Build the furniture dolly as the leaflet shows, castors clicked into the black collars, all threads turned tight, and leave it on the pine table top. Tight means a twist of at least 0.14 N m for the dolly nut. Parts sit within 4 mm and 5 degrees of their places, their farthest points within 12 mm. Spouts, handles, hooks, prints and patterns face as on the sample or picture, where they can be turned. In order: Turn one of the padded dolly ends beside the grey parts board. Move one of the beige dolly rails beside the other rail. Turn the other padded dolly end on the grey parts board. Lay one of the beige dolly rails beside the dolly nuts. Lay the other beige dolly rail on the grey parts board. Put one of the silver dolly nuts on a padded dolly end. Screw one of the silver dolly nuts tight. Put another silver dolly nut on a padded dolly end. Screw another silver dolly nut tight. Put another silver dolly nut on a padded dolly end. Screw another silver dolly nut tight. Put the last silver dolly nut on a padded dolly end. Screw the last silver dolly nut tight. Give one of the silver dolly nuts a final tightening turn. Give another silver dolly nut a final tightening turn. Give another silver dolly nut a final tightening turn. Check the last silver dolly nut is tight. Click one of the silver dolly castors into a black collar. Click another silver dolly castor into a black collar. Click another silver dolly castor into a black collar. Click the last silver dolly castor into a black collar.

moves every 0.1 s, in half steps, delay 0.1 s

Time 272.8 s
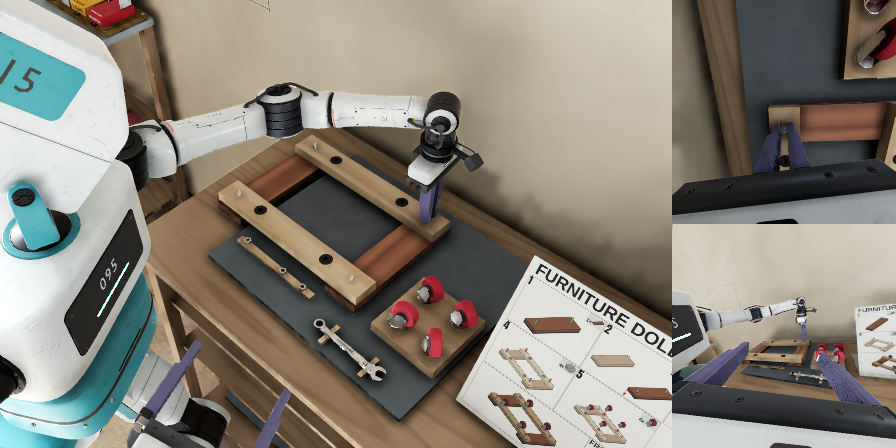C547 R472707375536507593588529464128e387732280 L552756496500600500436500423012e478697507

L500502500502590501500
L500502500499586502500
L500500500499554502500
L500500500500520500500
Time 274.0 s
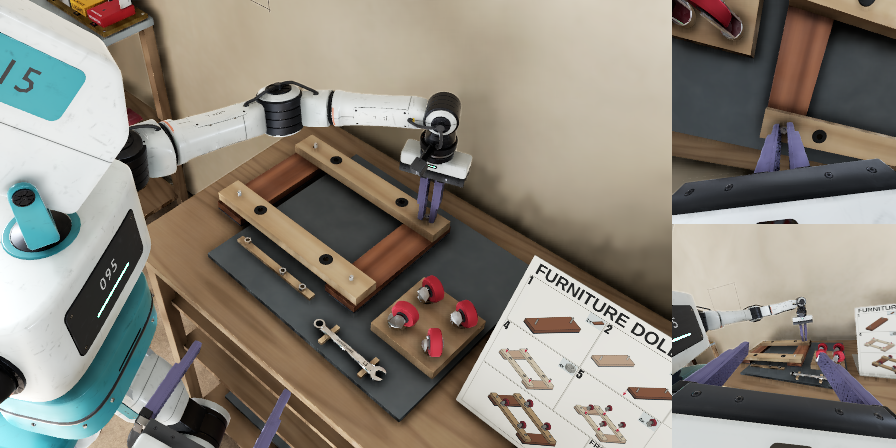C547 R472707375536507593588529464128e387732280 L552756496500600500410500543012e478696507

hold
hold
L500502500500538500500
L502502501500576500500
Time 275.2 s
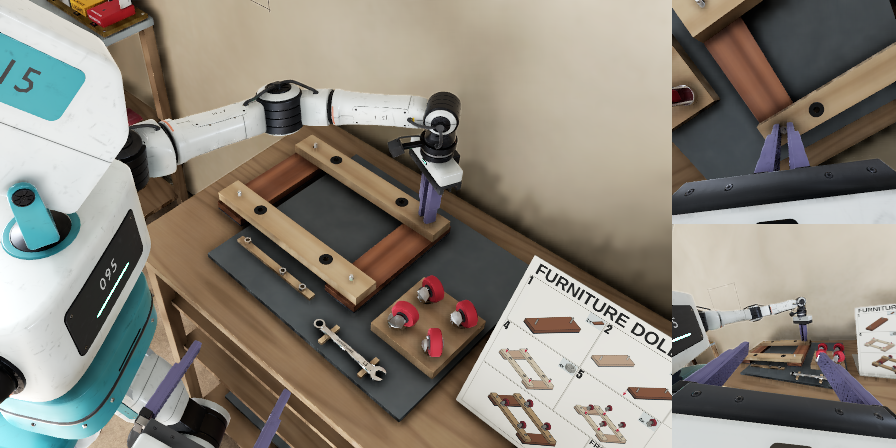C547 R472707375536507593588529464128e387732280 L552756496500600500465500594012e478695507

L501502498500554500500
hold
hold
hold
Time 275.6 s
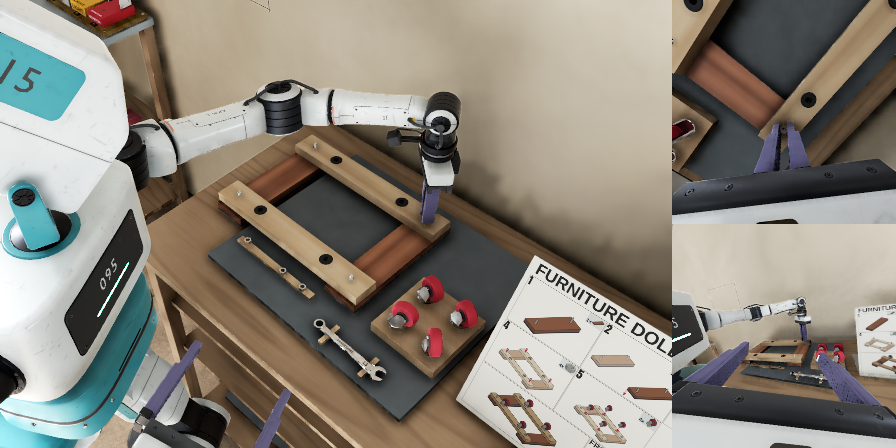C547 R472707375536507593588529464128e387732280 L552756496500600500494500600012e478695507

L500502500500502500510
L500502500500502500509
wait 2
L500500500
hold
L500500500500476500500
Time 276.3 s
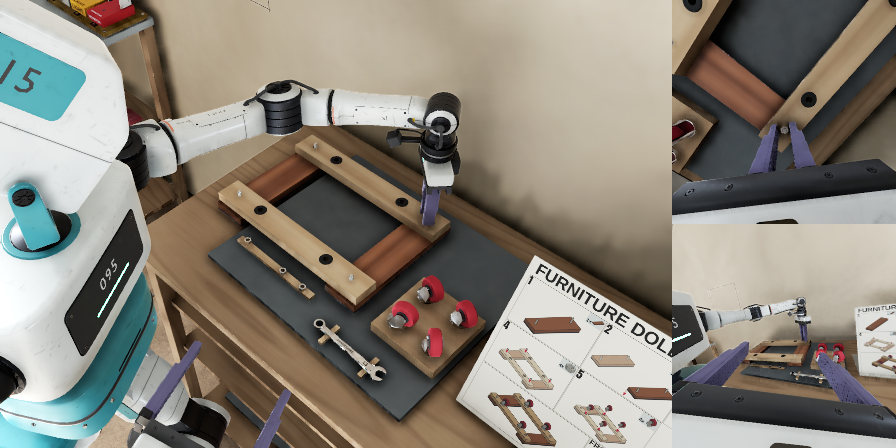C547 R472707375536507593588529464128e387732280 L552756496500600500495500600021e478695507

L500500500500434500500
L500500500500404500500
L500500500500394500500
L500500500500394500500
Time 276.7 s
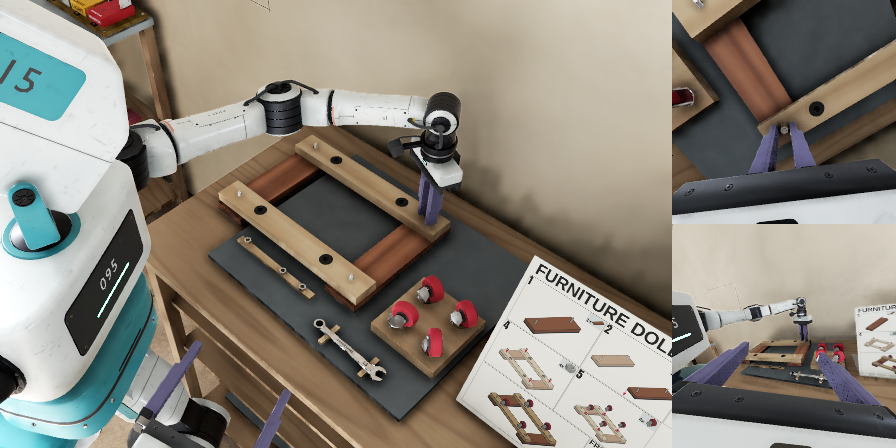C547 R472707375536507593588529464128e387732280 L552756496500600500454500589021e478695507

L500500500500394500500
L500500500500394500500
L500500500500392500500
L500500500500392500500
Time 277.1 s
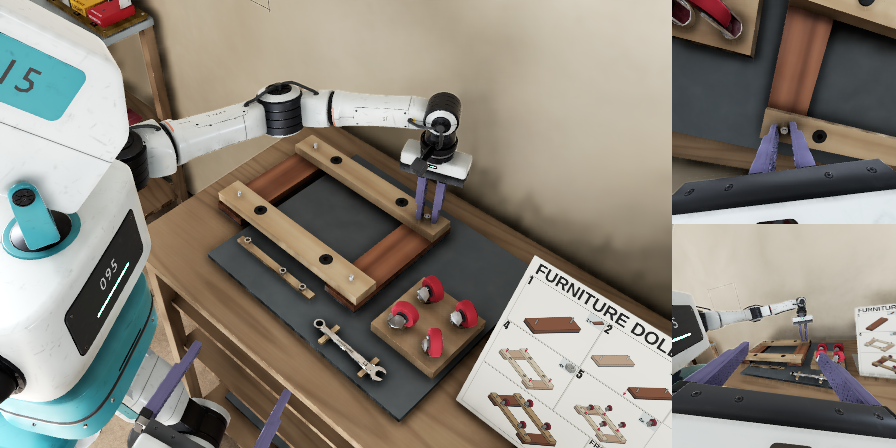C547 R472707375536507593588529464128e387732280 L552756496500600500404500529021e478696507

L500500500500394500500
L500500500500394500500
L500500500500394500500
L500500500500392500500
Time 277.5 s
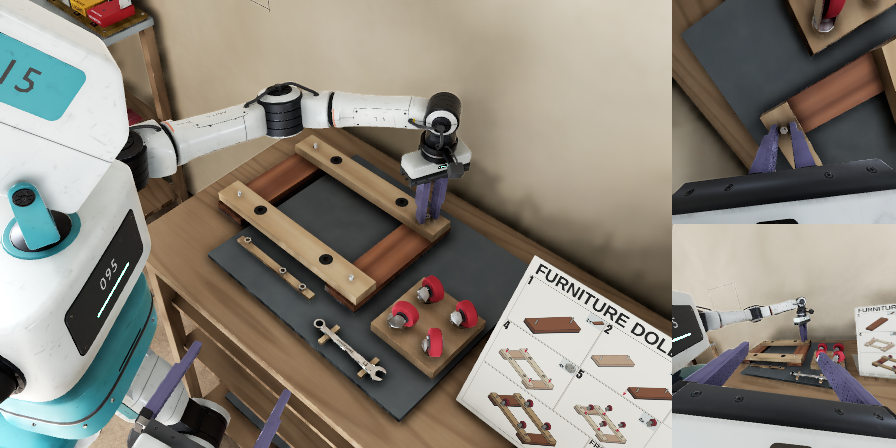C547 R472707375536507593588529464128e387732280 L552756496500600500413500451021e478696507

L500500500500392500500
L500500500500394500500
L500500500502394501500
L500500500502394501500
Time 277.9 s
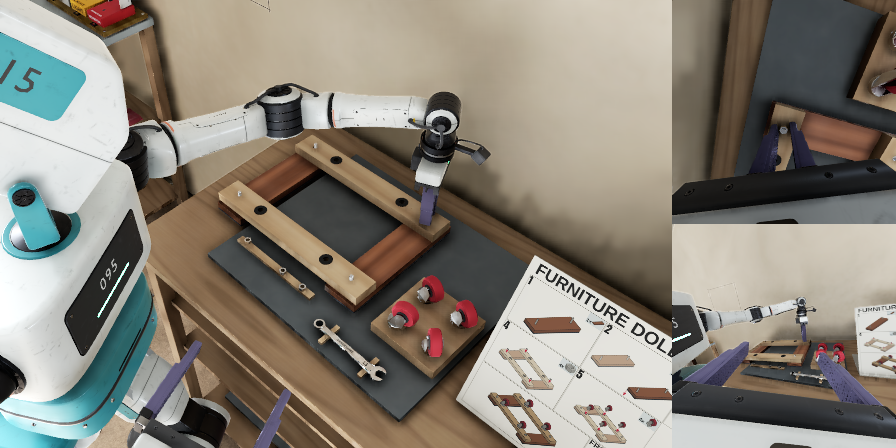C547 R472707375536507593588529464128e387732280 L552756496500600500475499403021e478697507

L500500500501394498500
L500500500501392498500
L502500501500392500500
L500502500500394500500
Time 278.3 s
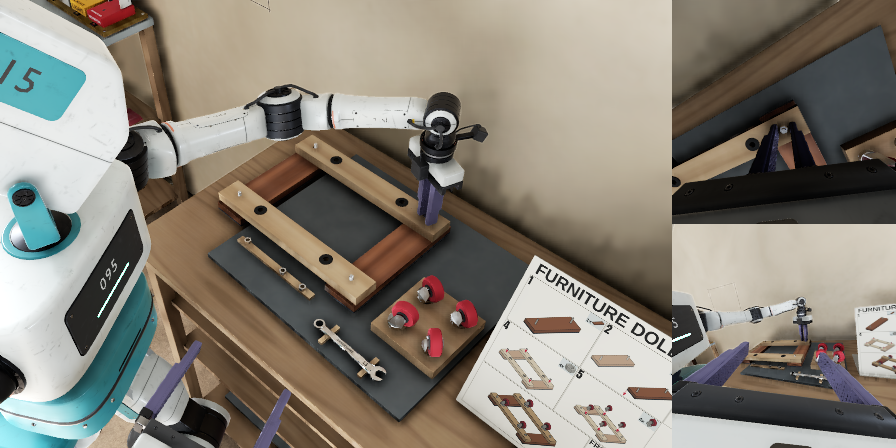C547 R472707375536507593588529464128e387732280 L552756496500600500553500415021e478698507

L500502500500394500500
L500500500500394500500
L500500500500394500500
L500500500500392500500
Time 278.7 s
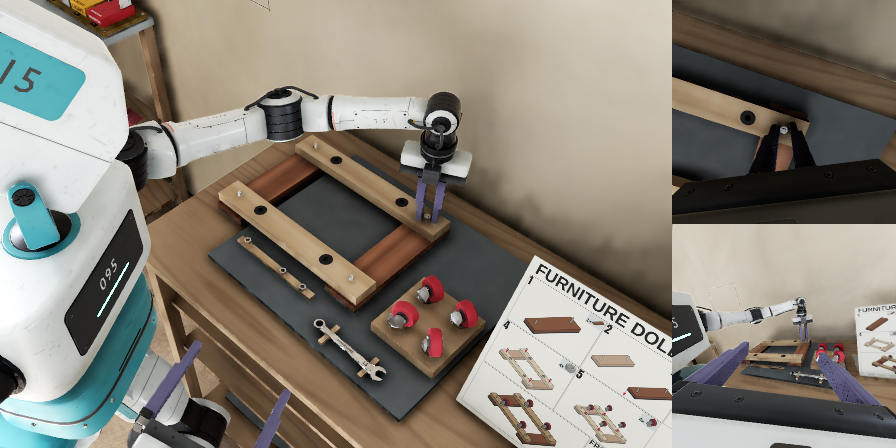C547 R472707375536507593588529464128e387732280 L552756496500600500598500479021e478699506

L500500500500392500500
L500500500500418500500
L500500500500460500500
hold
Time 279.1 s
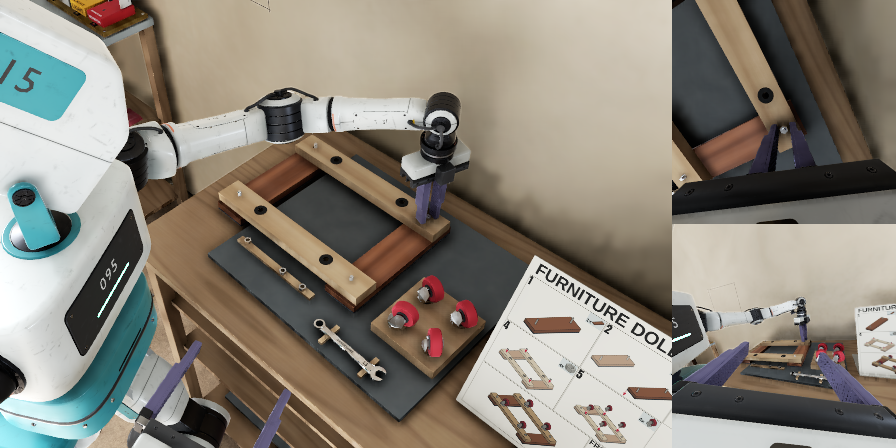C547 R472707375536507593588530464128e387732280 L552756496500600500586500550021e478699506

hold
L500500500500502500495
hold
hold
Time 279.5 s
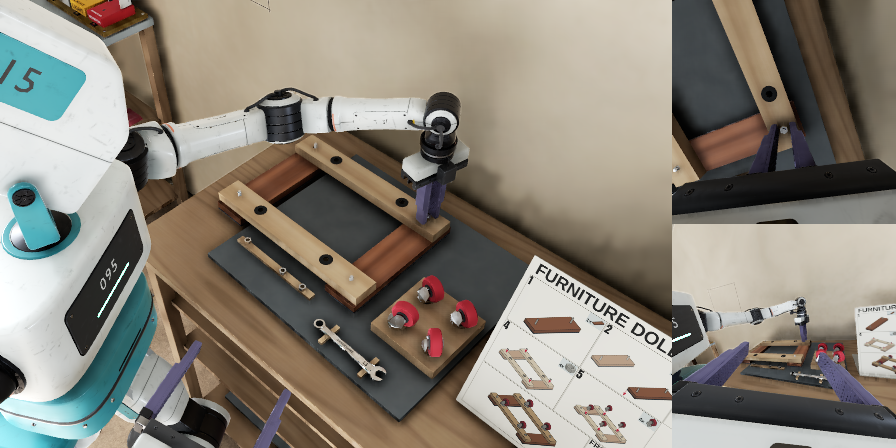C547 R472707375536507593588529464128e387732280 L552756496500600500584500554021e478699506

hold
hold
L500500500500500500495
hold
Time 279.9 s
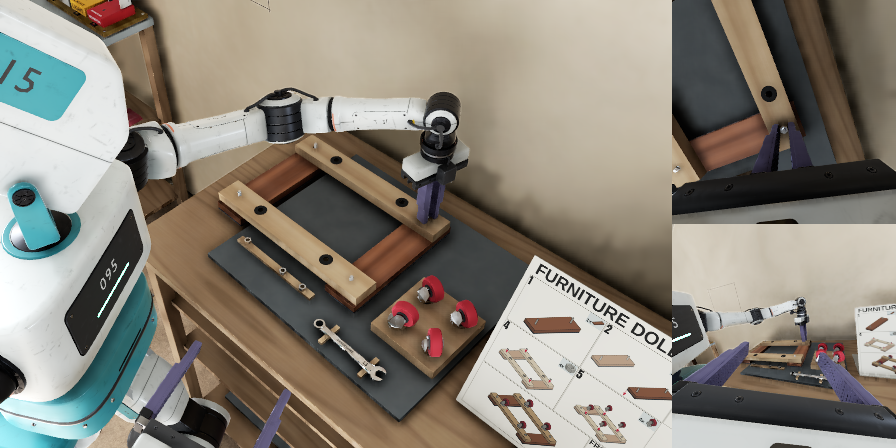C547 R472707375536507593588529464128e387732280 L552756496500600500584500554016e478699506

L500500500500500500496
hold
hold
hold
hold
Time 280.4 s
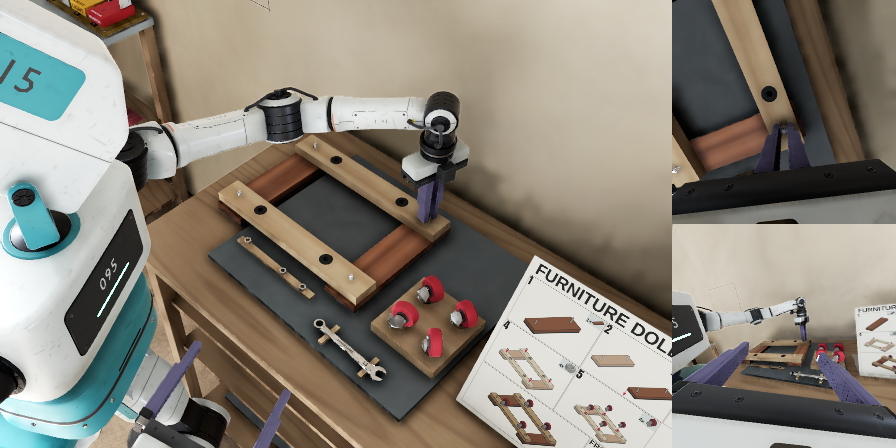C547 R472707375536507593588529464128e387732280 L552756496500600500584500554012e478699506

L501502498502538501504
L501502498502578501500
L500502500499594502500
L500502500499588502504
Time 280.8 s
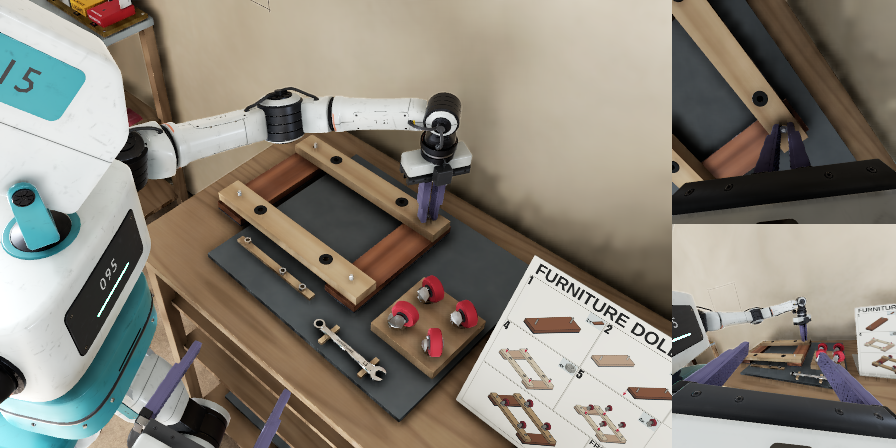C547 R472707375536507593588529464128e387732280 L552756496500600501598500521014e478699506

L500502500500556500500
hold
hold
hold
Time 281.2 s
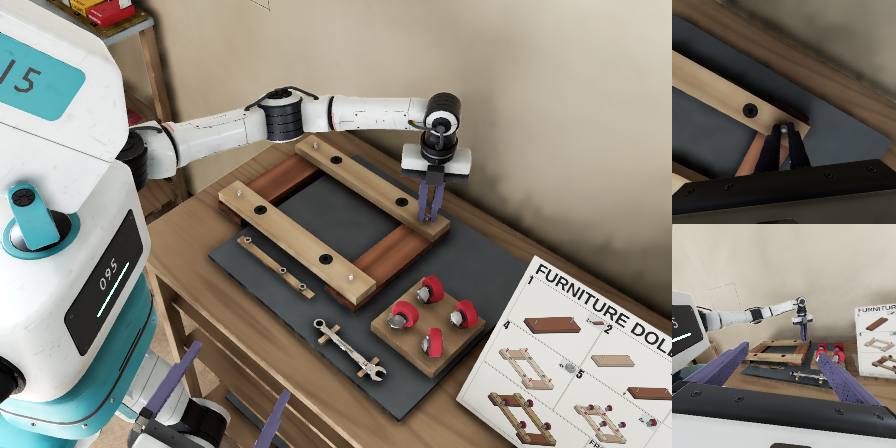C547 R472707375536507593588529464128e387732280 L552756496500600500599500488013e478698506

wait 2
L502502501500500500510
L502502501500500500509
L500500500
hold
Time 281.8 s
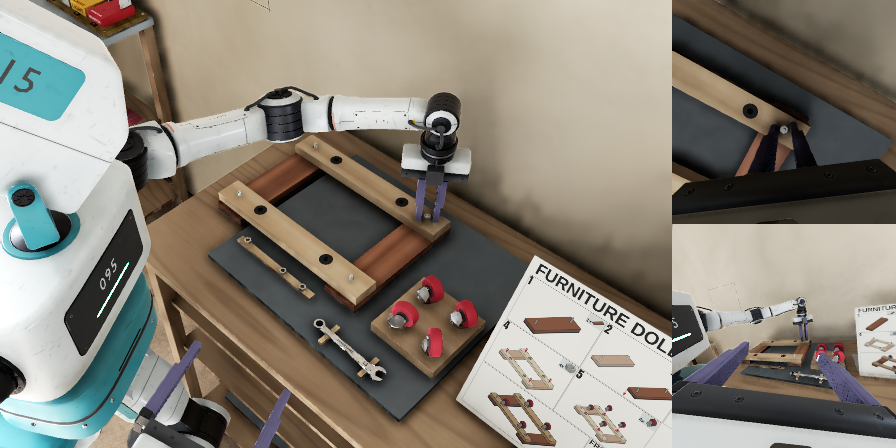C547 R472707375536507593588529464128e387732280 L552756496500600500599500488023e478699506

hold
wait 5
L500494500
L500484500
L494470499
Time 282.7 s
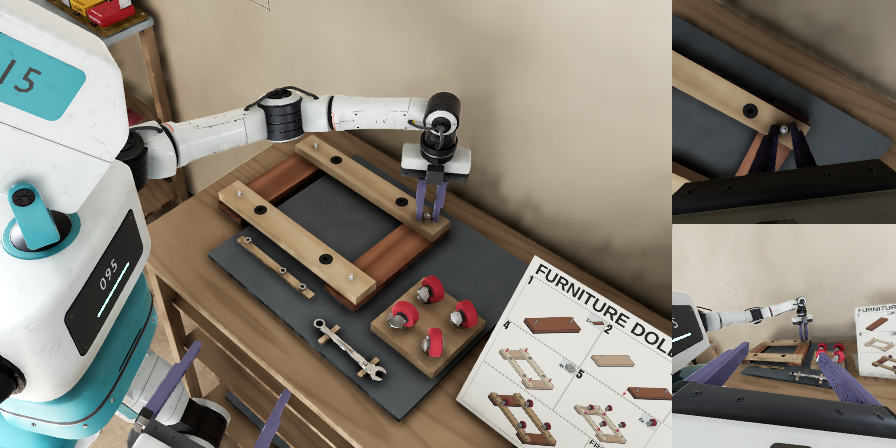C547 R472707375536507593588529464128e387732280 L552756496500600500599500488022e478698506

L485458495
L475454493
L468460493
L468474493
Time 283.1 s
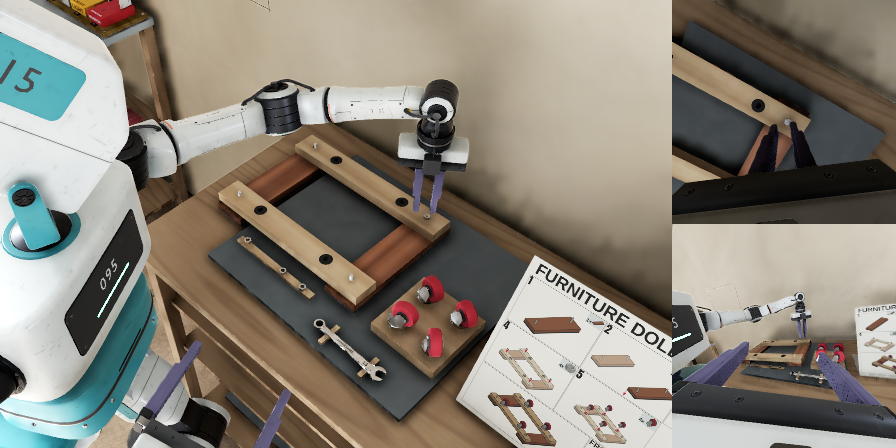C547 R472707375536507593588530464128e387732280 L549747495500600501599500488022e477696509

L474488495
L486496498
hold
hold
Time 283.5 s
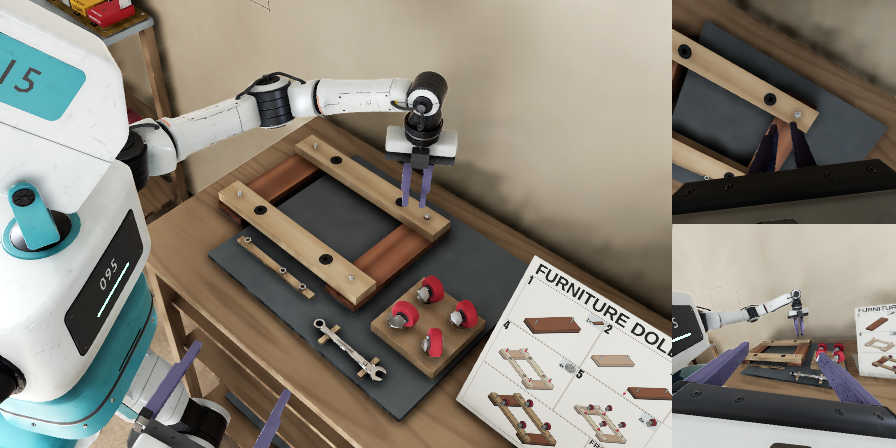C547 R472707375536507593588529464128e387732280 L544744494500600501599500488022e473696513

B500500501
B500500508
B500500520
L499500502 B500500535
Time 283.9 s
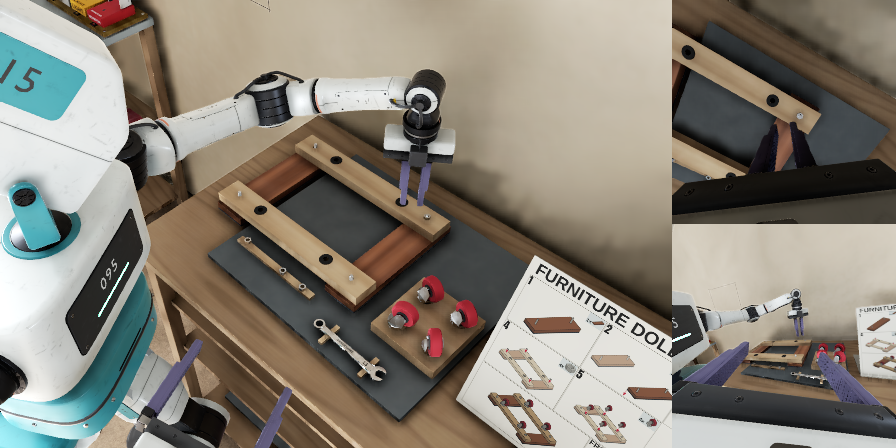C547 R473707376534507594589530465128e388732280 L542744497500600501599500489022e473696514

R501500503 B500500548
L498500504 B500500558
B500500566
B500500571
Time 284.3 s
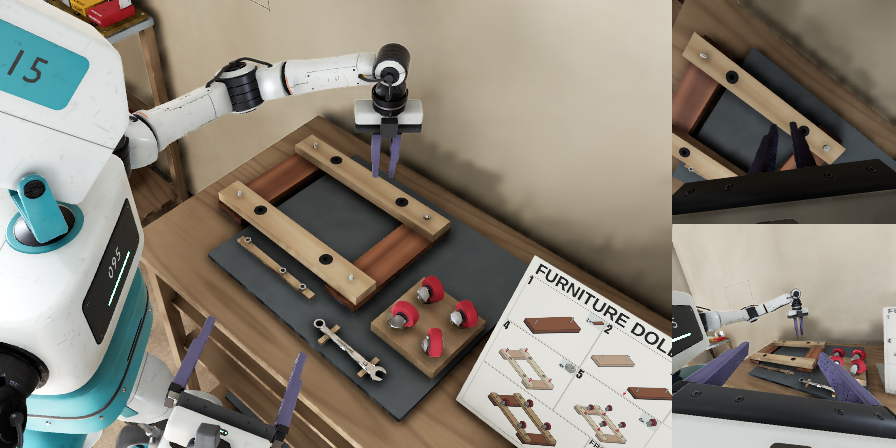C547 R477707390519507598593529479128e405732282 L526744520500600500600500505022e457696524

B500500572
L498500499 B500500570
B500500566
L500500500 B500500558
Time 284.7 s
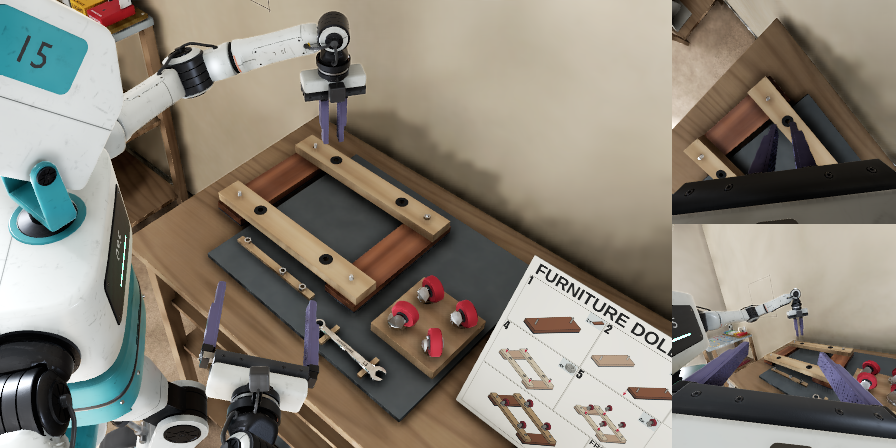C547 R478707409498507600596530500128e432732288 L499744547500600500597500526022e430696537

B500500547
L503500499 B500500535
B500500521
L503500499
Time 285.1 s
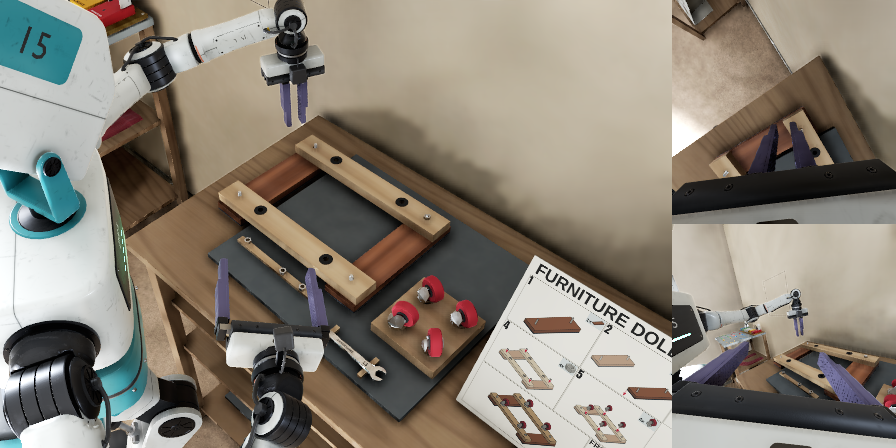C547 R477707421485507599595529513128e449732296 L480744560500600500592500539022e411696541

R501500498 L503500497
hold
hold
hold
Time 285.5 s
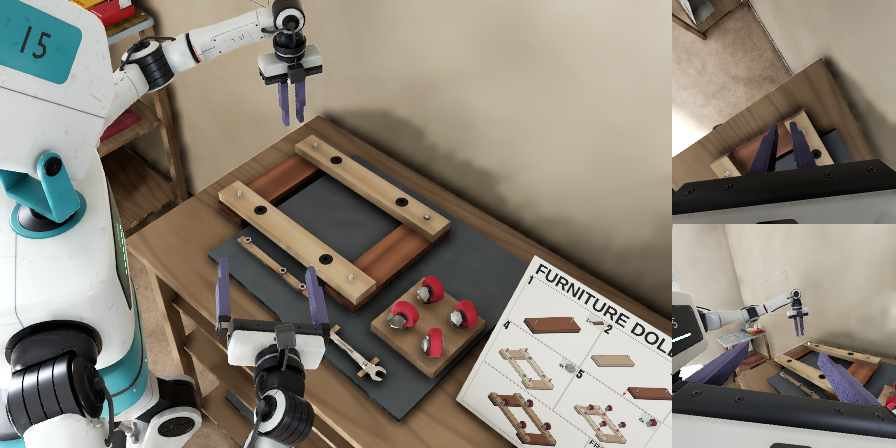C547 R477707421484507599595529513128e451732297 L479744560500600500592500539022e409696541

L498500490500502500500
L493500475500506500500
L486502457500510500500
L482504440500514500500
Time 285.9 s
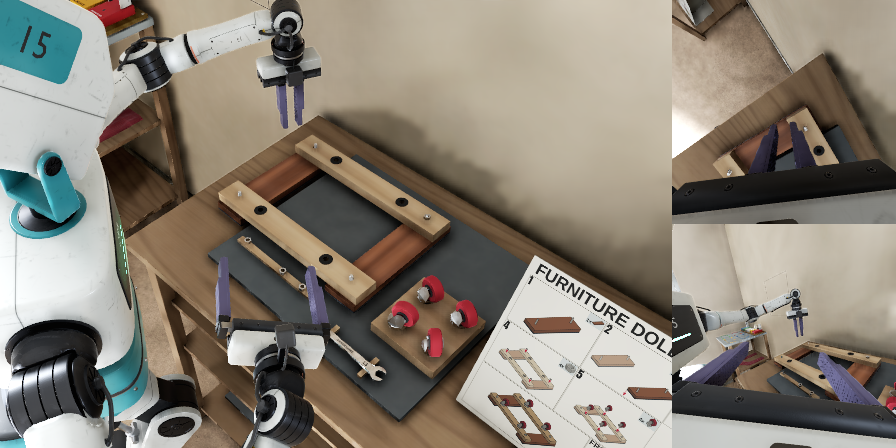C547 R477707421484507599595530513128e451732297 L478744557500600500593500536022e408696542

L478506421500516500500
L475508406498520499500
L473510401497522501500
L471510400497522501500
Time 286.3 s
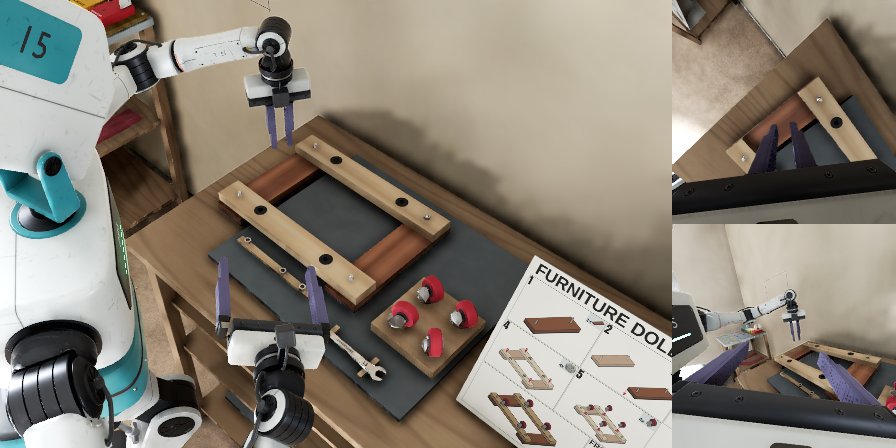C547 R477707421484507598595529513128e451732297 L473745539501600501597499523022e402698544

L471512400497522501500
L471514400497522501500
L473516401499522502500
L474516399499522502500
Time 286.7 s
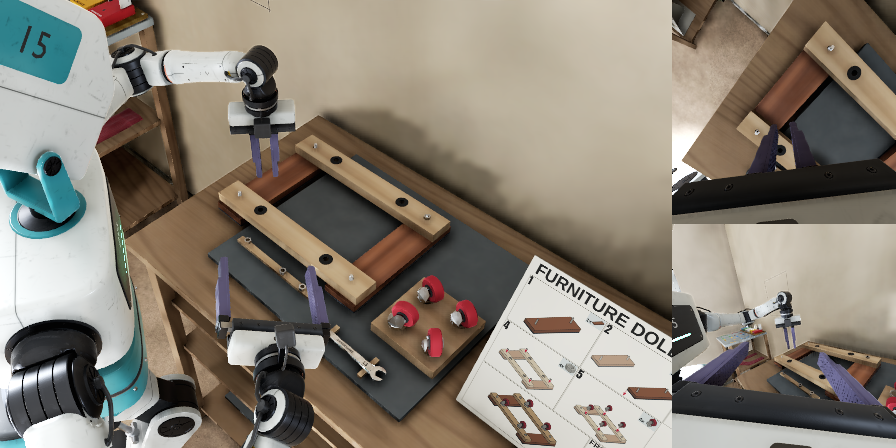C547 R477707421484507599595529513128e451732297 L467748517500600501600500507022e399700544

L473518401497520501500
L472518405497520501500
L476518415497518501500
L482516431498516499500
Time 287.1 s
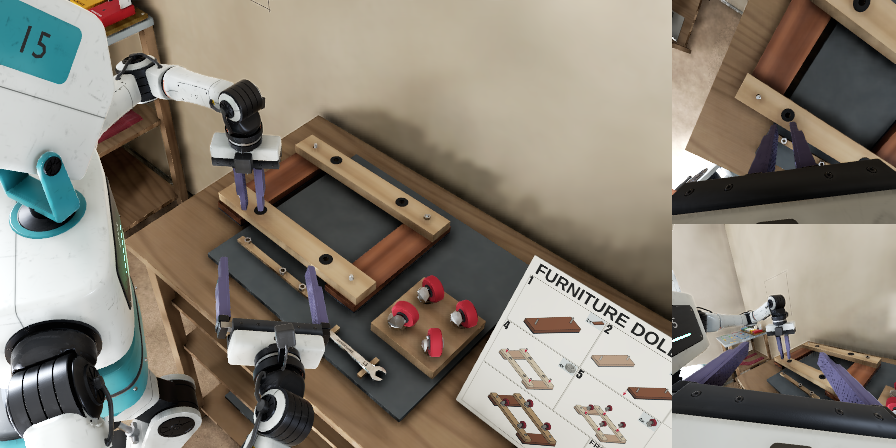C547 R477707421484507599595529513128e451732297 L461752496500600501600500491022e404703542

L488512453498510499500e515500496
L491508470497506501500e512490497
hold
L500500496
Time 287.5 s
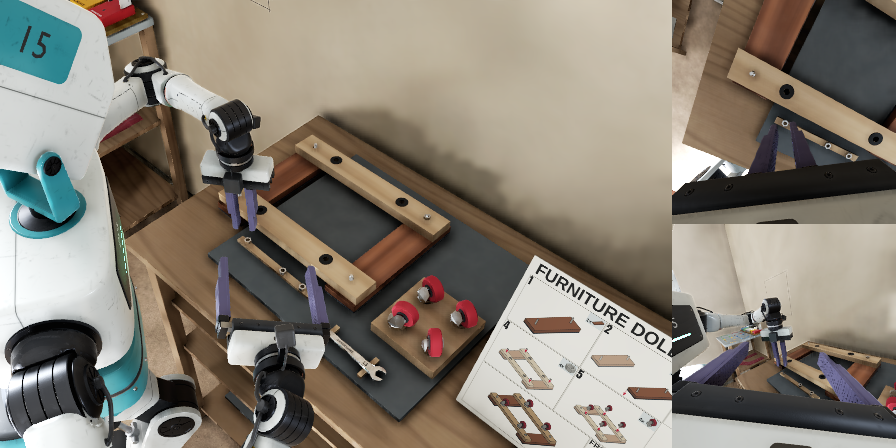C547 R477707421484507599595529513128e451732297 L458754487500600500599500484022e408704541

L500500500500500500500
L500500500
hold
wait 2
L500502500500496500500
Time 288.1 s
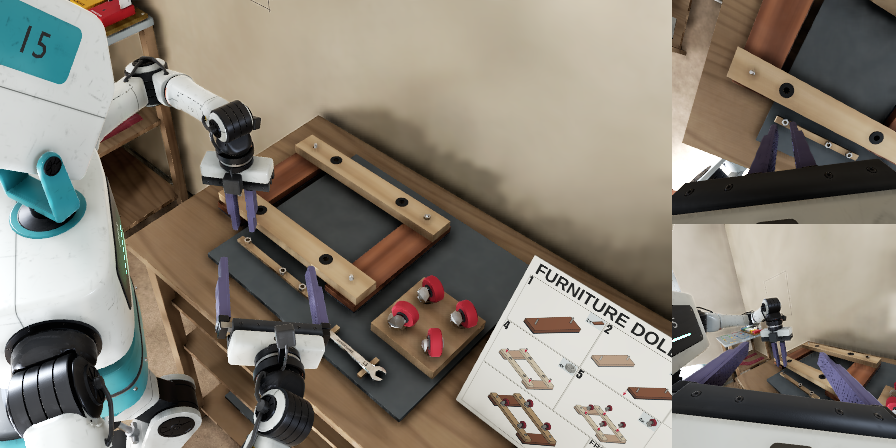C547 R477707421484507599595529513128e451732297 L458754487500600500599500484022e409704541

L500506500500490500500
L502512501500480500500
L502518501500472500500
L503520499500466500500
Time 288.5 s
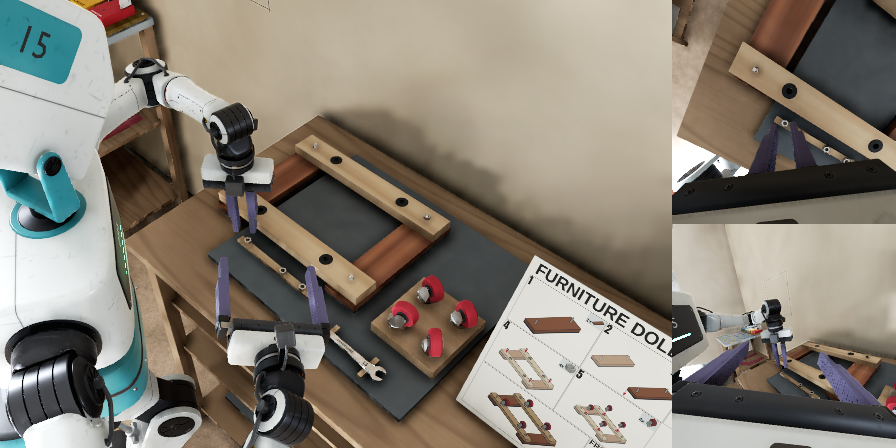C547 R477707421484507599595529513128e451732297 L458756487500600500600500495022e408705541

L501520498500464500500
L500522500500466500500
L500522500500470500500
L502522501500478500500
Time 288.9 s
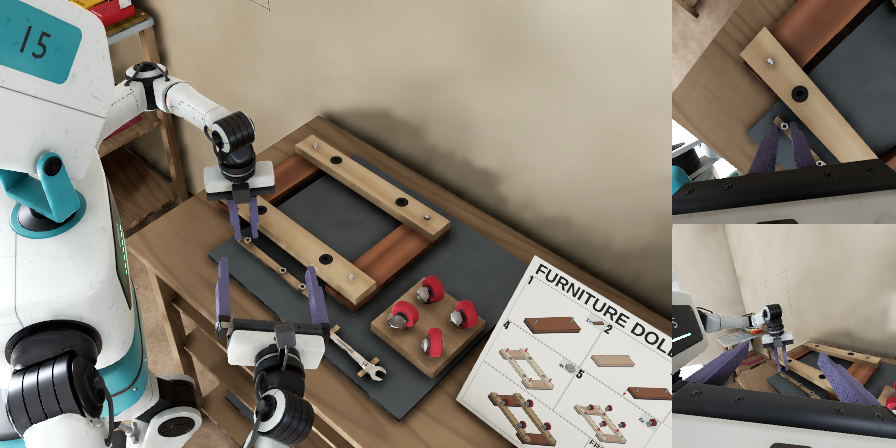C547 R477707421484507599595529513128e451732297 L458761487500600500598500521022e408707540

L502520501500486500500
L500516500
L500510500
hold
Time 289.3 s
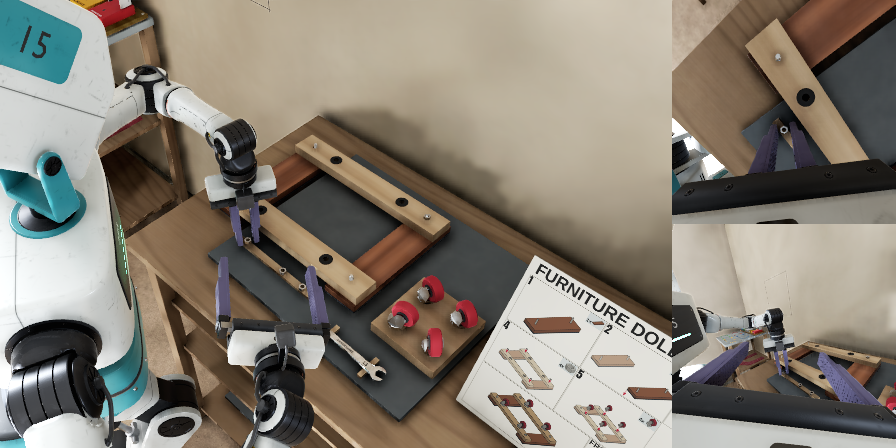C547 R477707421484507599595529513128e451732297 L459765487500600500596500530022e407709540

hold
L500500500500500500495
hold
hold
L500500500500500500495
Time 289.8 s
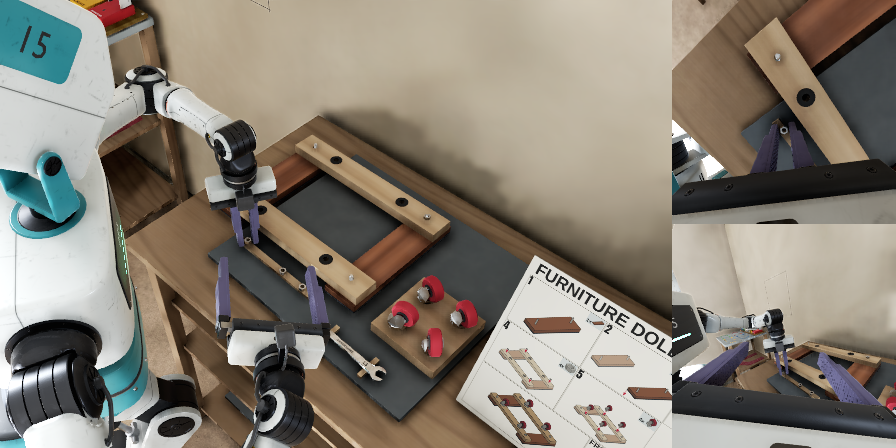C547 R477707421484507599595529513128e451732297 L459765487500600500596500530017e407709540

hold
L500500500500500500496
hold
hold
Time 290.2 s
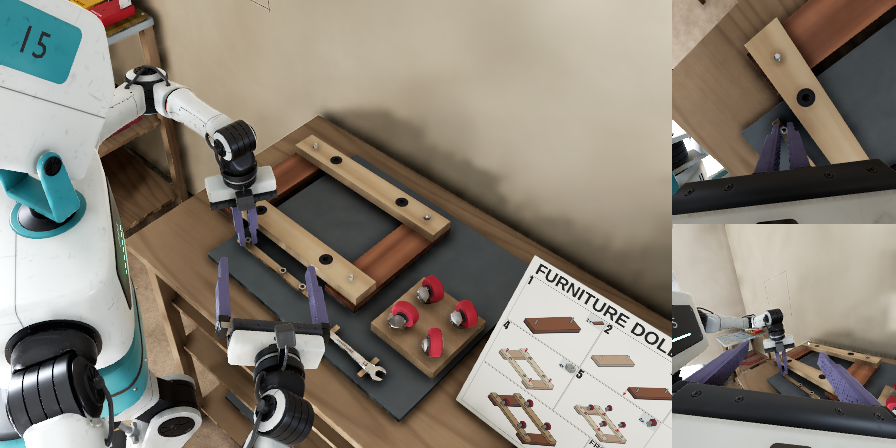C547 R477707421484507599595529513128e451732297 L459765487500600500596500530012e407709540

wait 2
L500492500
L500484500
L503472497
L511462494
